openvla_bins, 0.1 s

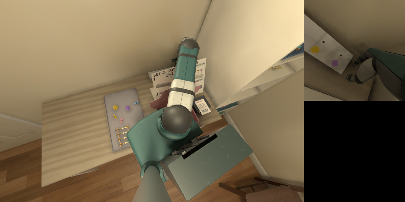R 239 -295 1132, 18 73 66, -14 -64 75, 16, tips 15 25 124, 15 69 125, 6 43 74. Base. Head -30 66. Camera 943, 0 -41 -91

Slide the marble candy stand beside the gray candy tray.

128 129 129 128 128 128 42 128 128 128 128 128 128 128 128 128 128 128 128 128 128
